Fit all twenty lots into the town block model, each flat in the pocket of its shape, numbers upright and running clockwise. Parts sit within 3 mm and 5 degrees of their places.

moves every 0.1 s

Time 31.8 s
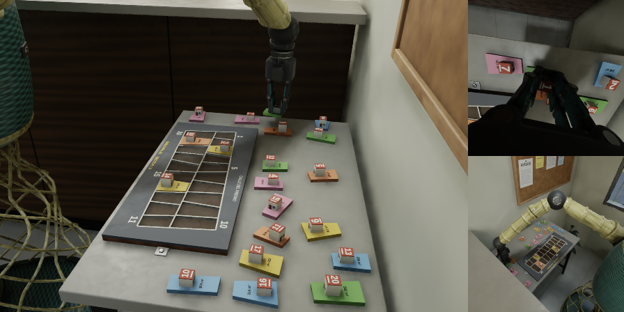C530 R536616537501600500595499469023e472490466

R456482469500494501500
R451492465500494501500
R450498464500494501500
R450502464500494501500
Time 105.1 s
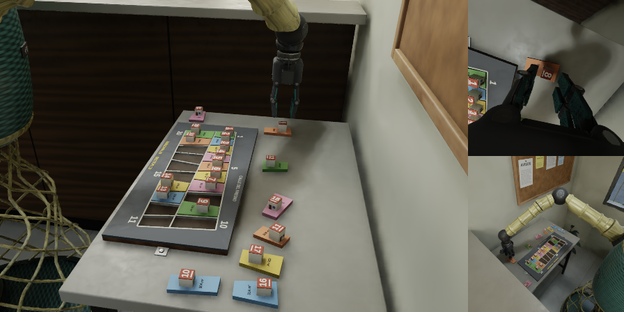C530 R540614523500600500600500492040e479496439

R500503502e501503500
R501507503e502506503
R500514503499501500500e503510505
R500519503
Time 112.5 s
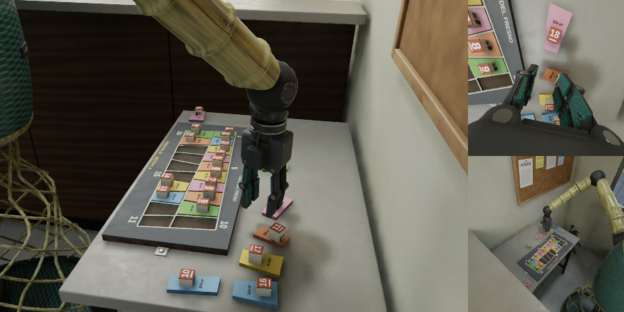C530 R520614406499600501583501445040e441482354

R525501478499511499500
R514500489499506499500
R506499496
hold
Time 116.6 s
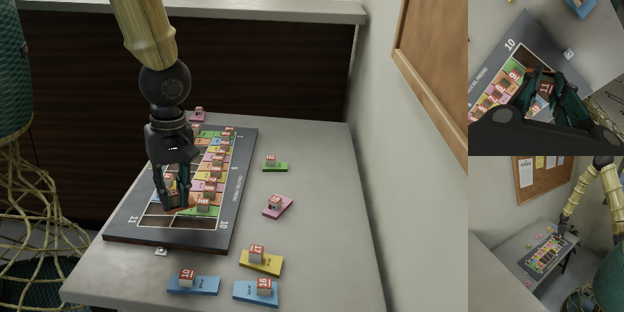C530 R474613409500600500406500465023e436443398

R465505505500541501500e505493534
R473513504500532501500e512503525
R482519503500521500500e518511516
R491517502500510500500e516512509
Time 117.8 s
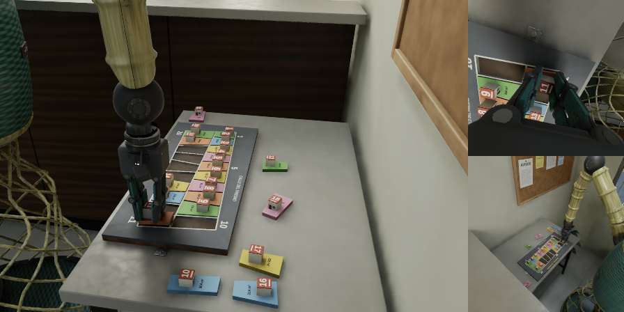C530 R461623411500600500401500516023e445446411

R500507501
R500505500
R500503500
R500502500
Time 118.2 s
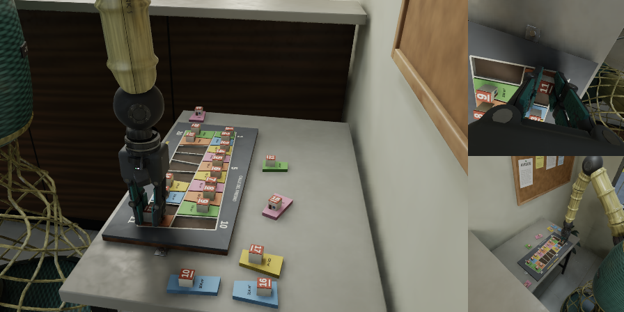C530 R461625411500600500401500516023e447448412

hold
hold
R500501501500501501517
hold
hold
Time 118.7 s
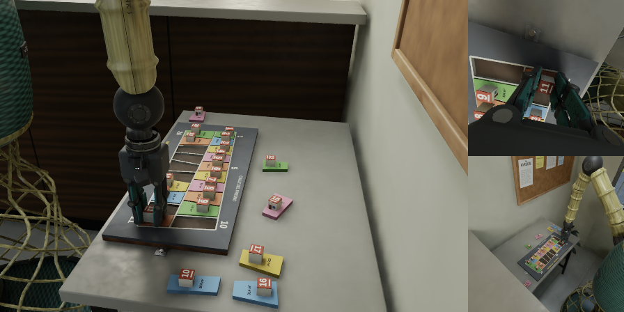C530 R461625411500600500401500517037e447449411

hold
hold
hold
hold
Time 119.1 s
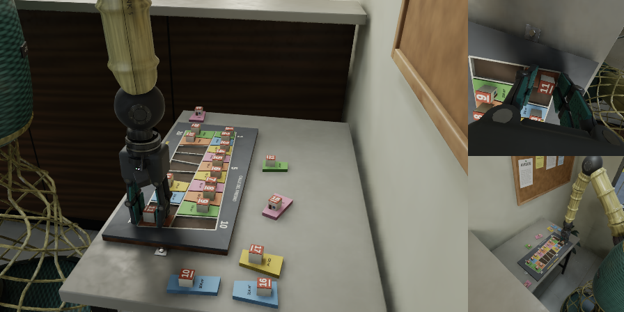C530 R461625411500600500401500517040e447449411

R500494500
R500486500
R500477500
R501472497
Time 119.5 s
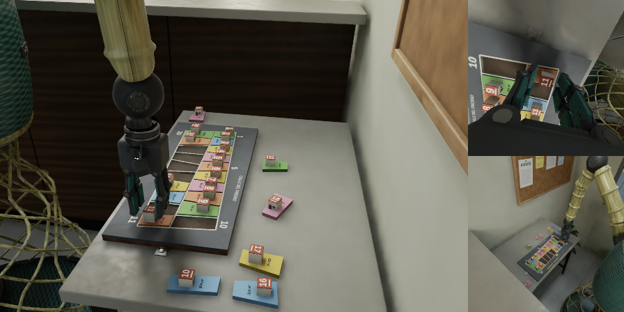C530 R461618411500600500401500517040e442444410

R507478487499499500500
R514489475e485495473
R522497463500499500500e489505460
R525501454500498500500
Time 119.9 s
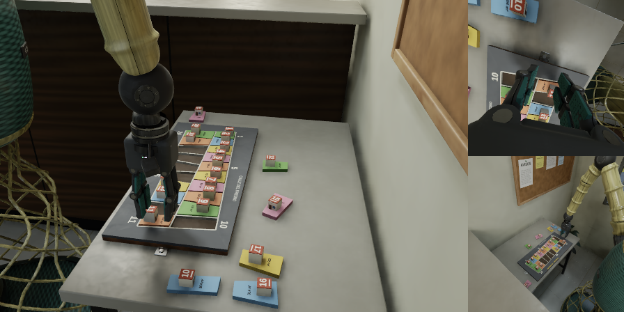C530 R467613401500600500401500516040e434441399

R526502452500498500500
R526502453500498500500
R526502454e495515462
R524502457499499500500e496515468
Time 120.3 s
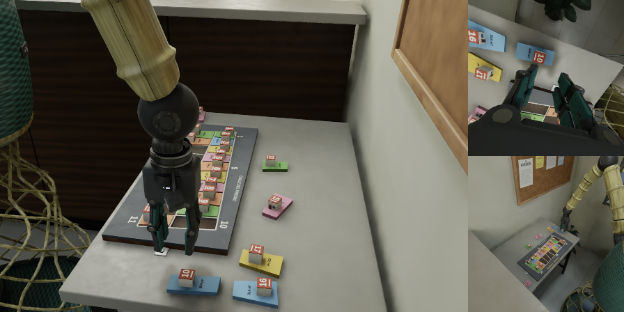C530 R480614378499600501401499513040e431447380

R517502470
R508501485499499499500
R503499496
R501498500
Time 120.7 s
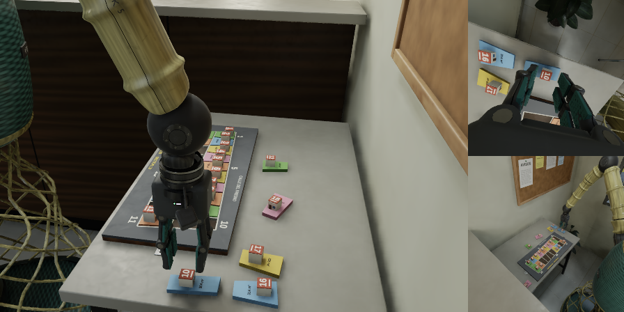C530 R484615371500600500401500512040e430450373

hold
hold
R499503500
R499506501500501500500
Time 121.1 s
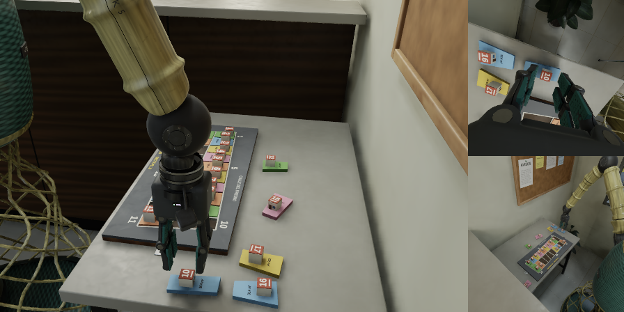C530 R484615371500600500401500512040e431450374

R499512501
R499518501
R499522500
R500521500
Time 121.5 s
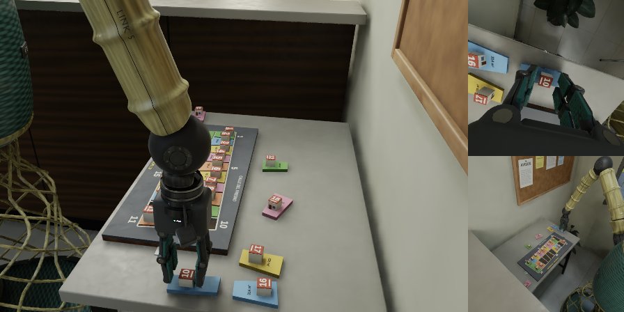C530 R484624371500600500401500513040e436455374

R500514501
R499507501
R499502501
hold
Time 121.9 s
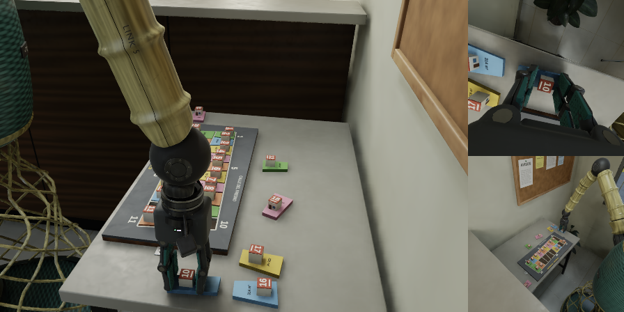C530 R484627371500600500401500513040e439458374

hold
R500500501500500500460
hold
hold
R499500500
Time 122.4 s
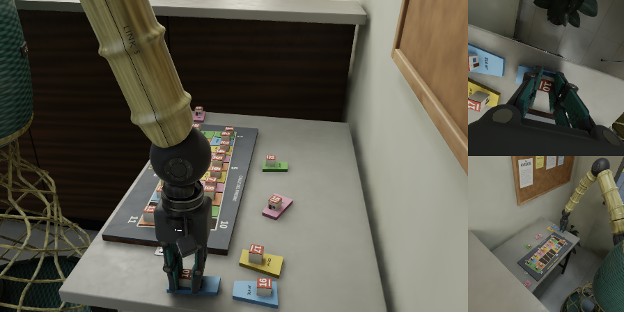C530 R484627371500600500401500513023e440459374

hold
hold
hold
hold
R500494501e495496498
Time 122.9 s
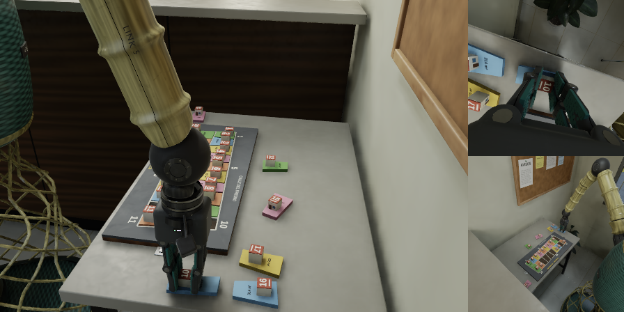C530 R484627371500600500401500513023e439459374

R500486501500499500500e489491497
R500475504500492500500e482484497
R500469508500483500500e476481496
R501473514500471500500e477486492
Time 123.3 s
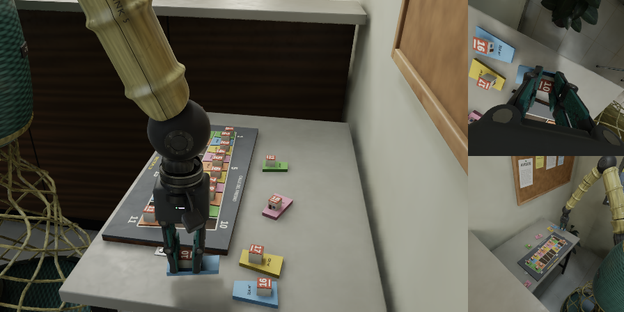C530 R484616374500600500400500494023e432452373

R502482518500460501500e482495486
R502492519500455501500e488502483
R502499520501454500500e491508480
R502500520501454500500e493511479
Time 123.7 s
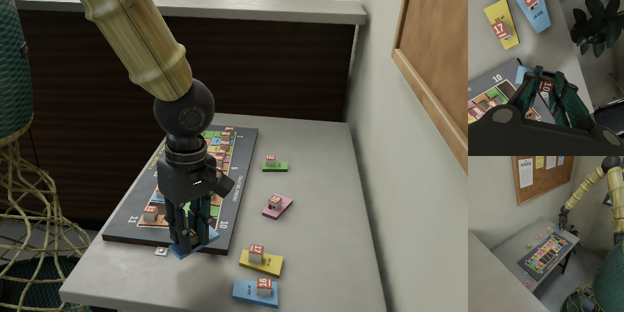C530 R484613381500600500421500438023e426452366

R501499520501455500500e494512479
R501499521501455500500e494514479
R501500521501454500500e495515479
R502500521500454500500e497517480
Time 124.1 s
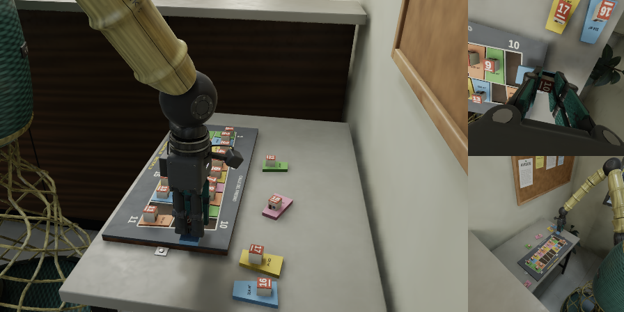C530 R485613390500600500480500402023e424458357

R502500520500454499500e498517481
R501500520501454499500e499517483
R501499521501454500500e500517485
R501499521501454500500e502518487
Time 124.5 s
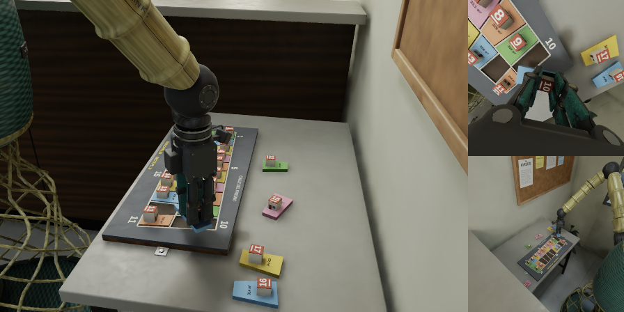C530 R486613399500600500549500413023e424465350

R501500521501454500500e504517489
R501502520500454500500e507517492
R501506519500457500500e509517494
R501513515501466500500e512517498
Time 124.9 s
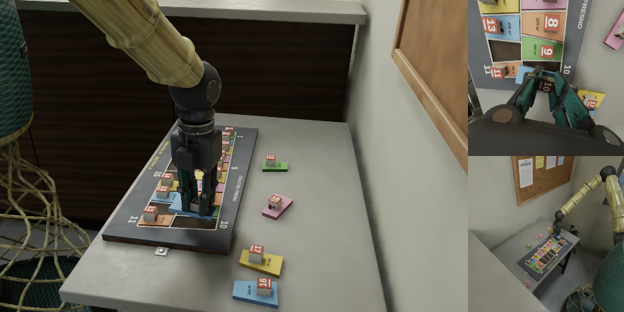C530 R486615408500600500595500470023e427473347

R501518510501477500500e514515501
R500516505500489500500e511511502
R500510502
R499504501
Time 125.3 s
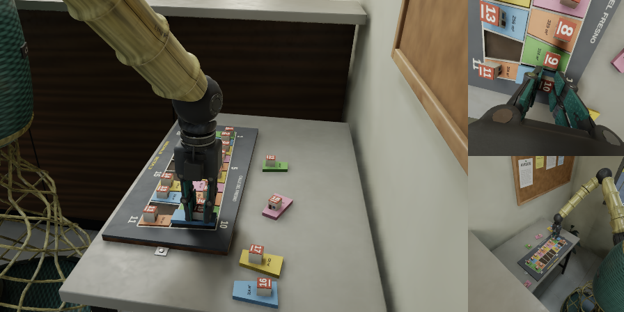C530 R487622410500600500599500484023e432477348

hold
hold
hold
R501502500500499500500
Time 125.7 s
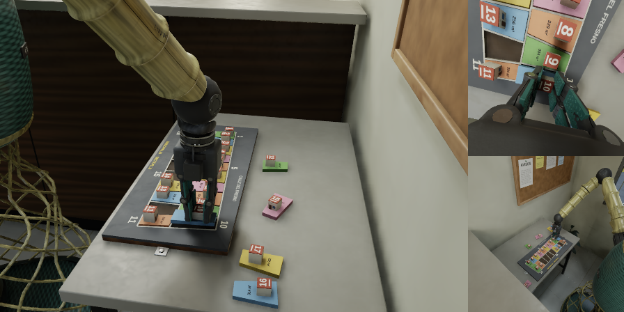C530 R486622410500600500599500484023e432477348

R501504500
R500506500
R500507500
R499506500
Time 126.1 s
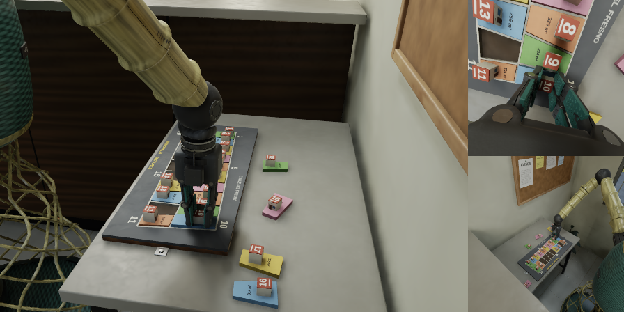C530 R487625410500600500599500485023e434479349

R500504500
R500502501
hold
hold
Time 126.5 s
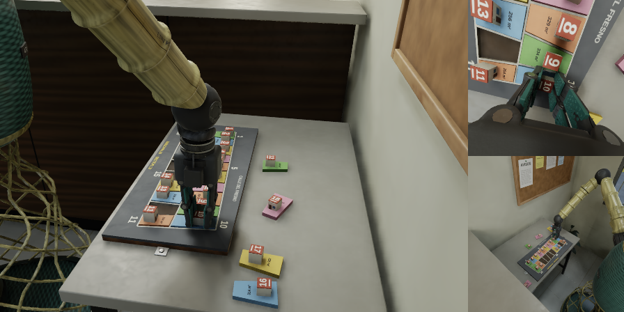C530 R487625410500600500599500485023e434479349

R500502500500500500517
hold
hold
hold
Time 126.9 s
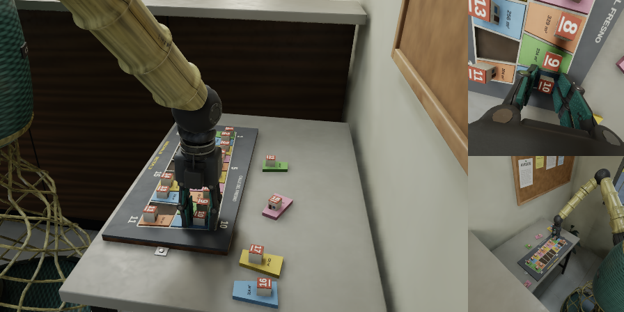C530 R487626410501600500599500485040e434479349

hold
hold
hold
R500494501
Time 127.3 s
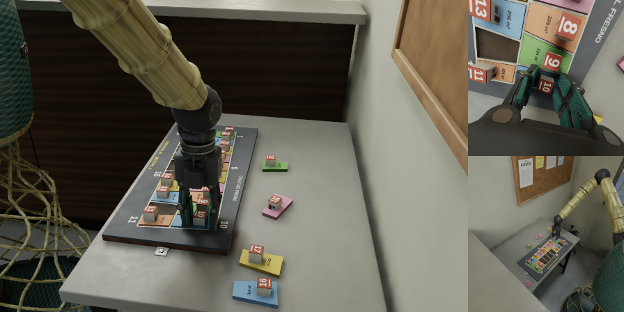C530 R487625410500600500599500485040e434479349

R500486501
R500476500e486492493
R502471498e482492490
R512477489500501501500e486497491
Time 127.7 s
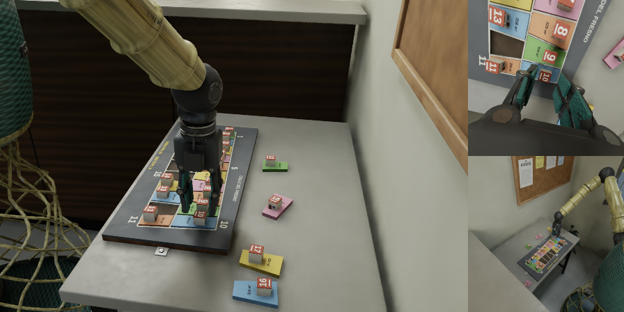C530 R488615409501600500599499485040e428475346

R524489480500502501500e493505491
R535497470500503500500e498512490
R541501463500504500500e502516491
R542503462499504500500e506517494
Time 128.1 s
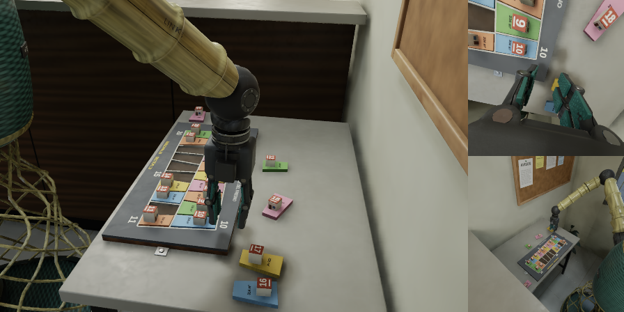C530 R504614395500600501598501480040e427480342

R539504466499504500500e508516496
R527502477
R514501487500501499500
R505500495
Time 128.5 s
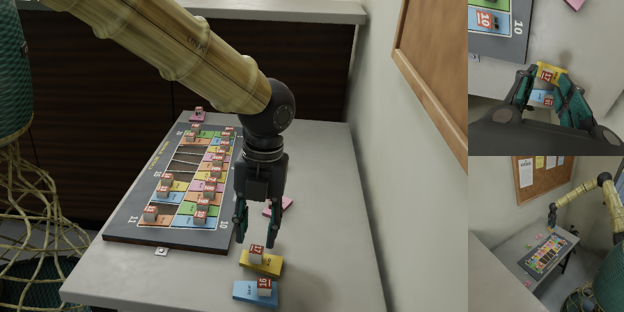C530 R514615386500600501597501477040e429485340

hold
hold
hold
R500499501
hold
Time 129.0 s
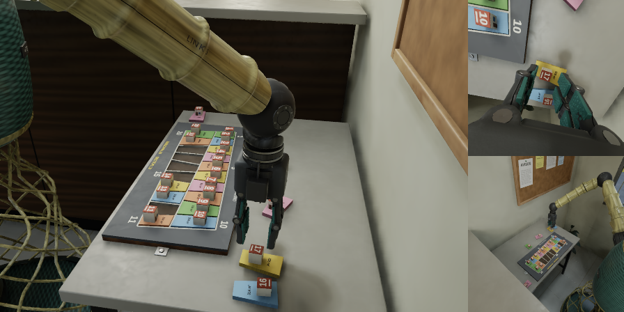C530 R514615386500600501597500477040e429485340

R500499502
hold
hold
hold
R499502501499501500500
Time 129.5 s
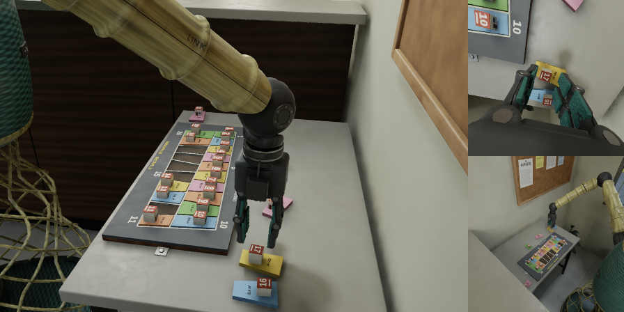C530 R514615386500600501597500477040e429485340

R499506501
R499512501500501500500
R500518500
R500521500e508511501
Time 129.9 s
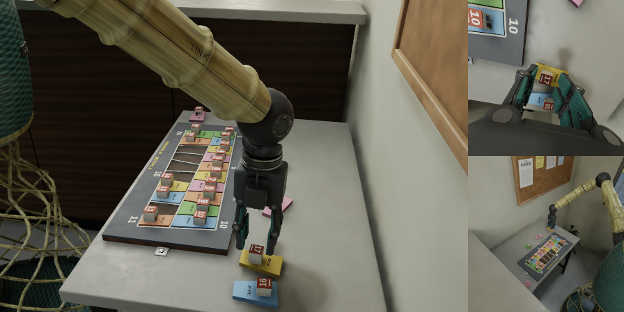C530 R514619386500600500597500475040e432487342

R499520501e508511501
R499514501
R500507500
hold
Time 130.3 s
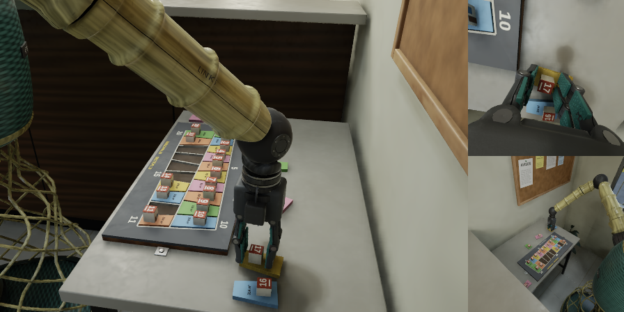C530 R514627386500600500597500475040e435490343

hold
R500499501500500500460
hold
R500500501
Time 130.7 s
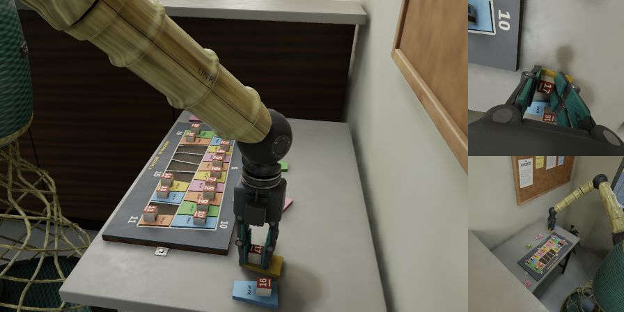C530 R514627386500600500597500475024e435490343

hold
hold
hold
R499494500
R499486502
